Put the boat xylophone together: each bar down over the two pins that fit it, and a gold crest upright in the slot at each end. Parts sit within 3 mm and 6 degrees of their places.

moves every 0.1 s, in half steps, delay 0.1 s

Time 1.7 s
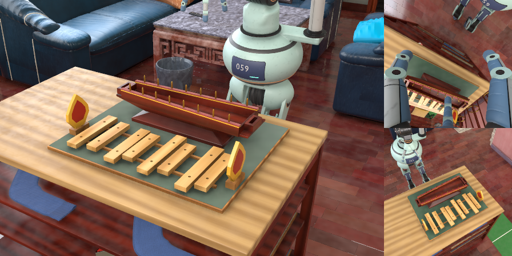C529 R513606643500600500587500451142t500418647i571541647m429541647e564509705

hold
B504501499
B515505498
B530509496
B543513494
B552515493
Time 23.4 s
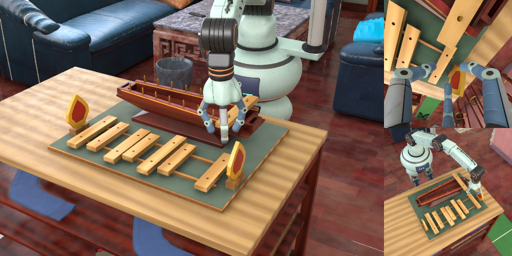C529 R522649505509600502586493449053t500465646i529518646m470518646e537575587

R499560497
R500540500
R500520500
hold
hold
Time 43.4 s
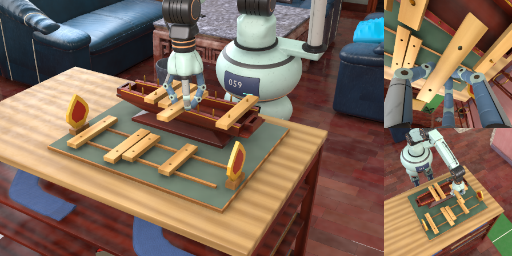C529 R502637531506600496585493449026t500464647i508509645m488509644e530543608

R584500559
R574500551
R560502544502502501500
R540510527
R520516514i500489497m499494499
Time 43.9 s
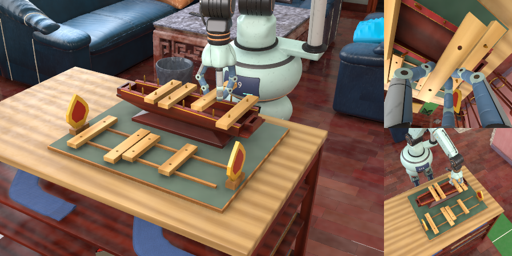C529 R524637546504600497585495448026t500464647i508509645m488509644e541529619

R507512504
hold
hold
hold
R503502502500494500500
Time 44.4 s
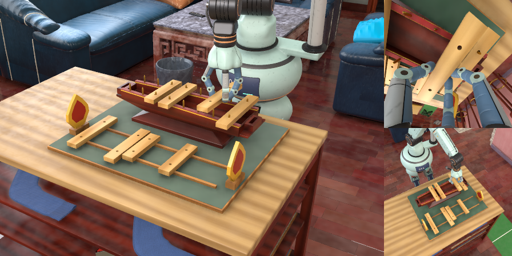C529 R525639547504600497585495448026t500464647i509509645m488509644e541529619

R508504502500490500500t500514496i500490498m498494499
R510506503
R508506502
R503512502
R500518500
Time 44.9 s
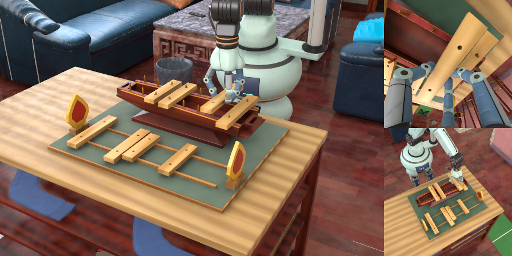C529 R527641548504600497587495451026t500464647i509509645m488508644e542529619

R500522500
R500522500
R500520500
R500518500
R500512500
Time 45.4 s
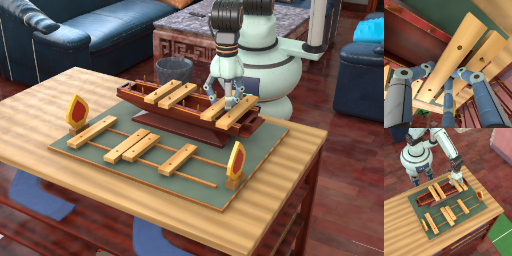C529 R527647548504600497587495451026t500464647i509509645m488508644e541531616

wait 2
Rt500511497i500493498m499497500
R499500502t500504499i500497499m500499500
Rt500499500i501501500m499501500
Rt500497500i503501500m497501500
Rt500495500i505502500m495502500
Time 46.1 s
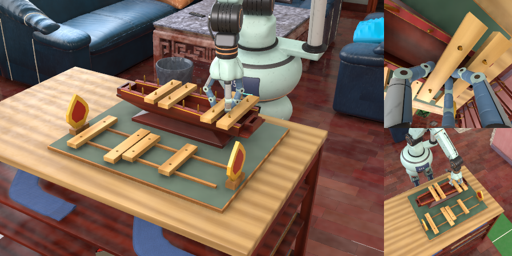C529 R527647548504600497587495451029t500462647i509510645m487509644e541531616

Rt500493500i521508501m483508502
Rt500497500i524509501m480509502
R500498500t500502499i525509500m479510502
R501486498t500507500i519508500m483510502
R501472494t500501499i506504500m493506501
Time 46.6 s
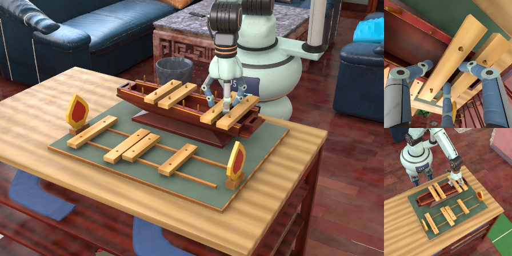C529 R526647549504600497587495451057t500459647i532516645m470514645e541531616

R493458484t500503499i492498500m506500500
R478452474502500501500t500505498i483493498m514495497
R455468454t500507499i483492498m515493497
R437488432502502504500t500502501i501501501m498502501
R428500420
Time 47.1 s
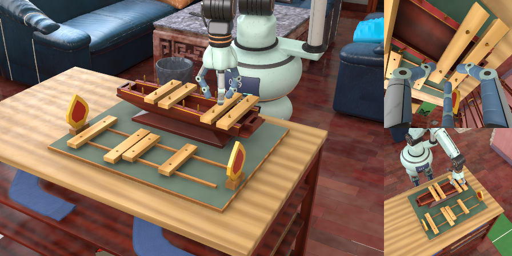C529 R520637541503600498587496451041t500466645i522513644m478513644e540532616

R426502419501502503500
R425504421501502503500
R427512422500502504500
R436536431500502504500
R453562446
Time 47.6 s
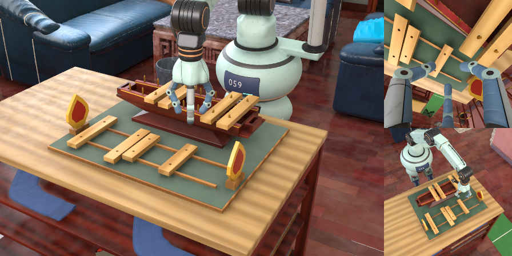C529 R500639519501600501586500449055t500464647i530518646m469518646e530554600

R472582468
R487586486
R496568495
R499546497
R500522500
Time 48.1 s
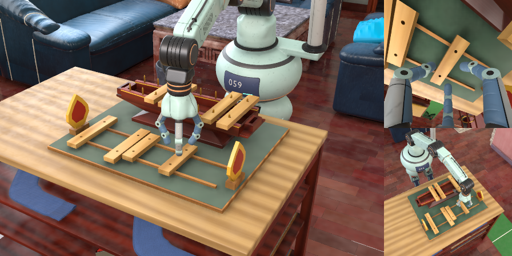C529 R495659513500600500586500449055t500464647i530518646m469518646e526574591

hold
R500500500
hold
hold
R503508499
R505518498500502500500
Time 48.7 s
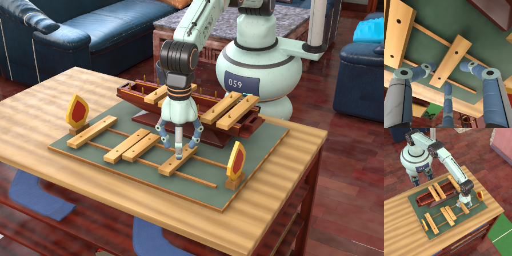C529 R495661513500600500586500449055t500464647i530518646m469518646e526575591

R508526498
R505528498t500504500i497498500m503498500
R501526498t500504499i496498499m504498499
R500522500t500503500i497498500m503498500
Rt500503499i497498499m503498499
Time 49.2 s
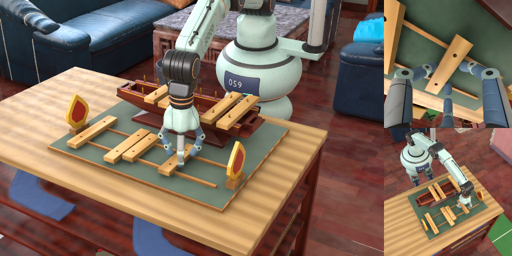C529 R496667513500600500586500449050t500467647i529517646m471517646e526578590

Rt500506498i494496498m507496498
R500500500t500509497i490494497m510494497
hold
Rt500509498m506494498
Rt500511498i497494499m503494499
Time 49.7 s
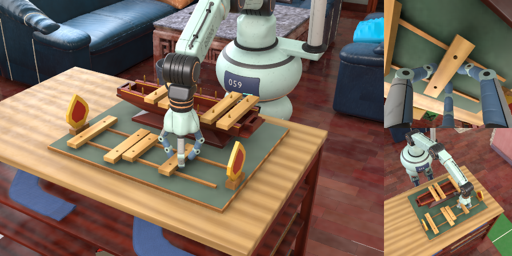C529 R496668513500600500586500449039t500469646i521515645m479515645e526579590

R500496500t500511497
R500484500t500510497i499493499m502493499
R500464500t500509497i495495498m505495498
R500436500
R499410502
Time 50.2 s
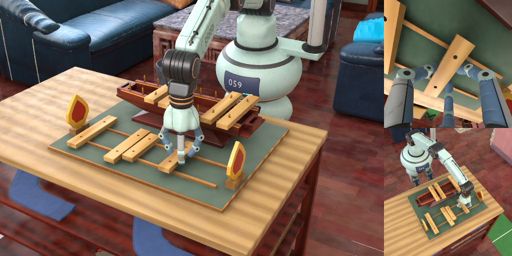C529 R496663513500600500586500449038t500469647i520515645m479515645e526575591

R498398508
R495396518
R484418544i498494498m503494498
R476446571
R467474594
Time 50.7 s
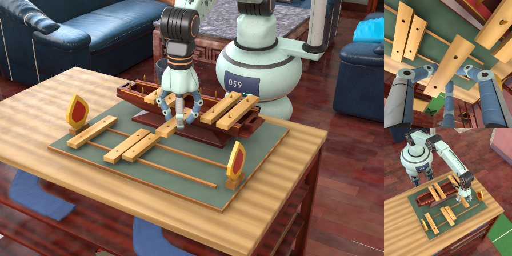C529 R494639520500600500586500449037t500469646i519515645m480515645e526556600

R464492604
R464498608
R464498608
R463500610
R464500608
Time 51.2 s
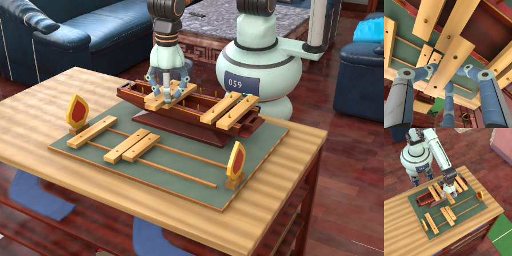C529 R484637548500600499586500448037t500469646i519515644m481515645e524536618

R464500608
R463500606
R465500598
R471500583
R483508555
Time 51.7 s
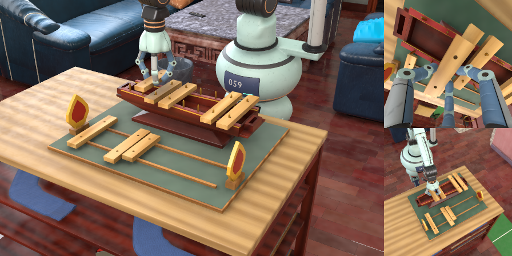C529 R475637574500600499586500448037t500469646i519515644m481515645e524528630

R490516529
R497514510
R499504502502502501500
R500500500
hold
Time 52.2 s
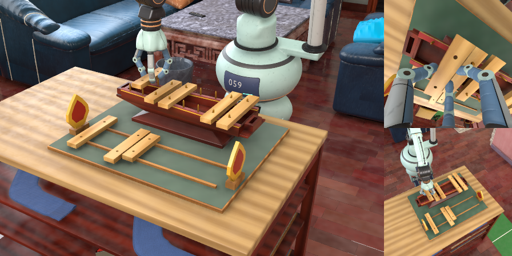C529 R473639582500600500585500448037t500469646i519515644m481515645e523527633

hold
R498504495
R499510493
R500516496
R500518500
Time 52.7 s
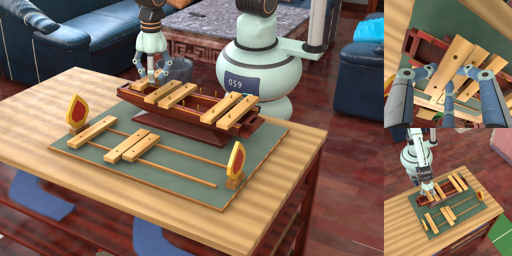C529 R473641581500600500585501448037t500469646i519515644m481515645e522528631

R500520500
R500520500
R500522500
R500520500
R500512500
